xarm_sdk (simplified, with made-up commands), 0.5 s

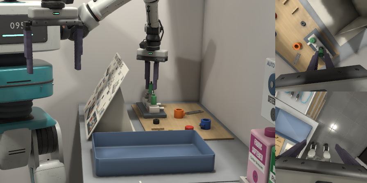R 440 23 332, 0 0 -100, 0 -100 0, 128. L -7 620 124, -1 0 -100, -78 -63 1, 23. Base. Camera 1617 -382 566, -84 48 -24, 49 87 2
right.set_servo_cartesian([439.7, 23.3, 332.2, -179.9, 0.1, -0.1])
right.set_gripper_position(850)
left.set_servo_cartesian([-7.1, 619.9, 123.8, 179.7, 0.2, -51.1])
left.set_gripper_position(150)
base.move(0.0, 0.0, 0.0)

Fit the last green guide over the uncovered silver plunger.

right.set_servo_cartesian([439.7, 23.4, 332.2, -179.9, 0.1, -0.1])
left.set_servo_cartesian([-6.6, 619.7, 96.0, 180.0, 0.3, -51.1])
left.set_gripper_position(2)
base.move(-0.1, 0.0, 0.0)
